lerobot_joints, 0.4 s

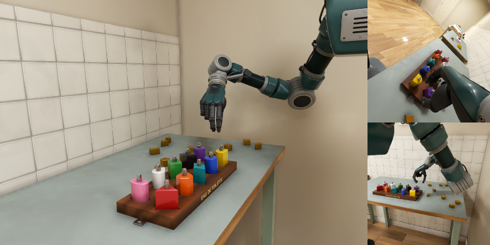R joints 24 31 -29 107 74 -93 -58, 419 -67 138, 0 0 -100, -18 98 0, 36, tips 15 22 124, 24 74 125, 6 72 125, -10 40 66, -21 39 59. Torso joints 845. Base. Camera 84 750 316, 49 -85 -18, -87 -49 -3
{"j1.pos": 24.1, "j2.pos": 31.0, "j3.pos": -28.5, "j4.pos": 107.4, "j5.pos": 73.9, "j6.pos": -92.7, "j7.pos": -57.7, "grip.pos": 38, "thumb_x.pos": 15.2, "thumb_y.pos": 21.8, "thumb_z.pos": 124.1, "index_x.pos": 23.6, "index_y.pos": 73.7, "index_z.pos": 125.3, "middle_x.pos": 6.4, "middle_y.pos": 72.1, "middle_z.pos": 125.0, "ring_x.pos": -10.3, "ring_y.pos": 40.1, "ring_z.pos": 65.7, "little_x.pos": -21.4, "little_y.pos": 39.1, "little_z.pos": 59.2, "t1.pos": 844.6, "forward.pos": 0.0, "left.pos": 0.0, "turn_left.pos": 0.0}

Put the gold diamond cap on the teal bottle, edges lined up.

{"j1.pos": 28.6, "j2.pos": 31.8, "j3.pos": -30.8, "j4.pos": 89.3, "j5.pos": 78.0, "j6.pos": -96.0, "j7.pos": -83.2, "grip.pos": 37, "thumb_x.pos": 15.0, "thumb_y.pos": 21.6, "thumb_z.pos": 124.3, "index_x.pos": 23.6, "index_y.pos": 72.5, "index_z.pos": 125.3, "middle_x.pos": 6.4, "middle_y.pos": 72.3, "middle_z.pos": 125.2, "ring_x.pos": -10.4, "ring_y.pos": 40.0, "ring_z.pos": 65.7, "little_x.pos": -21.1, "little_y.pos": 39.1, "little_z.pos": 59.6, "t1.pos": 845.4, "forward.pos": 0.1, "left.pos": 0.0, "turn_left.pos": 0.0}
